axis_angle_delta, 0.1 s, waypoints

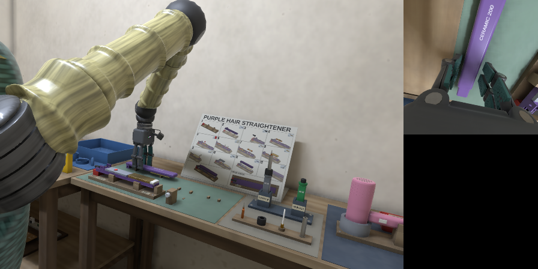R 744 140 39, 0 -1 -100, -100 -8 0, 48. Base. Camera -101 -634 368, 85 50 -16, 52 -85 10

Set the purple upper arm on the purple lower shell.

position: 0.0 0.0 -0.3; rotation: 0.39 0.70 -0.60 0.8
base: 0.0 0.0 -0.1
